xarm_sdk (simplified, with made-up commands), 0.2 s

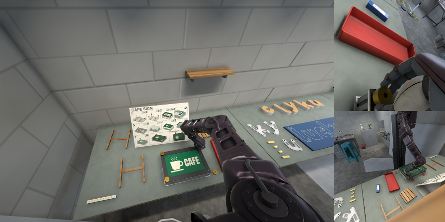R 404 -429 899, 0 0 -100, -75 -66 0, 22, tips 12 21 104, 20 56 106, 5 55 106, -8 34 56, -18 33 50. Base. Head -28 42. Camera 126 -42 1607, 66 -34 -67, -47 -89 0
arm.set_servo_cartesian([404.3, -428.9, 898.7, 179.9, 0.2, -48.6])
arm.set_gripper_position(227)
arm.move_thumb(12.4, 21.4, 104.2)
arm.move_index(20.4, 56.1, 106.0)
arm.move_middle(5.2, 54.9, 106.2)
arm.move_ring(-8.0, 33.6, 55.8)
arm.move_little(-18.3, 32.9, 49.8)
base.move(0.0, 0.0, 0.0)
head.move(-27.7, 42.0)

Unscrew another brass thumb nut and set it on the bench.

arm.set_servo_cartesian([405.0, -429.9, 899.9, 180.0, 0.3, -28.6])
arm.set_gripper_position(48)
arm.move_thumb(13.4, 36.4, 100.2)
arm.move_index(18.4, 47.1, 103.0)
arm.move_middle(5.2, 47.9, 102.2)
arm.move_ring(-8.1, 33.6, 52.7)
arm.move_little(-17.3, 32.9, 47.8)
